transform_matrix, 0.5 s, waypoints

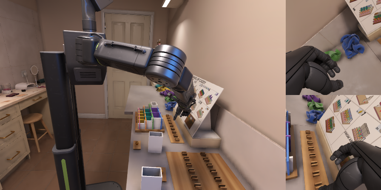R 515 -133 151, -20 27 -94, 80 60 1, 55, tips 12 5 105, 20 73 106, 5 73 105, -9 34 55, -18 32 50. L 401 379 325, 0 0 -100, -100 0 0, 13, tips 13 -26 105, 20 -52 105, 5 -52 105, -9 -34 55, -18 -32 50. Base. Camera 146 -783 497, 23 93 -30, 97 -22 4
right matrix: -0.570 0.798 -0.197 0.515 0.751 0.603 0.269 -0.133 0.333 0.006 -0.943 0.151; gripper: 0.055; thumb: 0.012 0.005 0.105; index: 0.020 0.073 0.106; middle: 0.005 0.073 0.105; ring: -0.009 0.034 0.055; little: -0.018 0.032 0.050
left matrix: -0.003 -1.000 0.001 0.401 -1.000 0.003 -0.003 0.379 0.003 -0.001 -1.000 0.325; gripper: 0.013; thumb: 0.013 -0.026 0.105; index: 0.020 -0.052 0.105; middle: 0.005 -0.052 0.105; ring: -0.009 -0.034 0.055; little: -0.018 -0.032 0.050
base: 0.000 0.000 0.000

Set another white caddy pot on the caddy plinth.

right matrix: -0.891 0.322 -0.321 0.375 0.301 0.947 0.114 -0.205 0.340 0.005 -0.940 0.126; thumb: 0.013 0.005 0.105; little: -0.018 0.032 0.049
left matrix: -0.003 -1.000 0.001 0.401 -1.000 0.003 -0.003 0.378 0.003 -0.001 -1.000 0.325; gripper: 0.014; thumb: 0.012 -0.026 0.105; index: 0.020 -0.052 0.106; middle: 0.004 -0.053 0.106; ring: -0.009 -0.034 0.056; little: -0.017 -0.032 0.050
